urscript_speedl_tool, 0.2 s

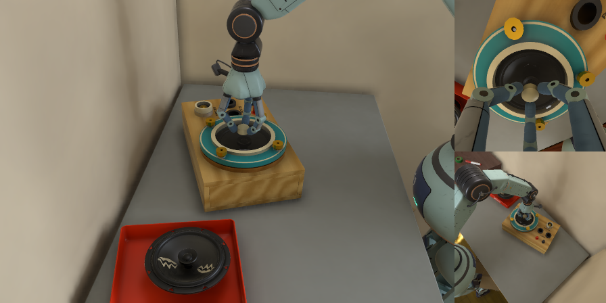R 40 539 873, 0 100 0, 97 0 26, 28, tips 0 -22 146, 18 11 145, -20 12 146. Base. Camera 688, 0 58 82, 100 -1 0

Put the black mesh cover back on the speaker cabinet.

speedl(in_tool([-0.019, -0.012, -0.094, 0.00, 0.00, -0.04]), a=5)
rq_move(167)
set_thumb([0.000, -0.031, 0.000])
set_index([0.026, 0.011, 0.002])
set_middle([-0.022, 0.013, 0.000])
set_base([0.000, 0.000, 0.00])
